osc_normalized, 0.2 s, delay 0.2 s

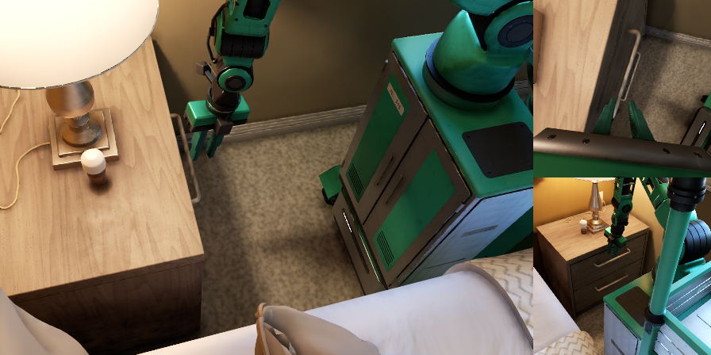R 776 -159 520, 21 0 -98, -96 -16 -21, 30. Camera 942 508 1526, -25 -48 -84, -95 28 12

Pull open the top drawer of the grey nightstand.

[0.004, -0.066, -0.037, 0.005, -0.004, -0.056, 0.53]
